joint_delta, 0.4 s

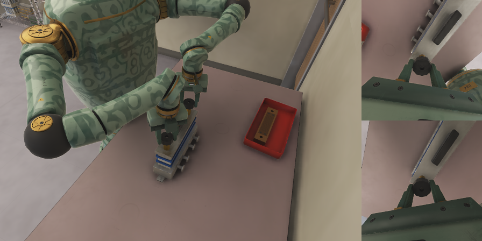R joints 87 37 -85 115 123 -115 -31, 403 -130 180, -1 -1 -100, 54 84 -1, 41. L joints 102 23 -102 118 120 -95 67, 358 55 180, -1 0 -100, -82 -57 0, 41. Torso joints 381. Base. Camera 705 -496 752, -40 57 -72, 79 60 5

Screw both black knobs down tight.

R562507430513480582983490 L428506579501502405030490 T498 B500500500
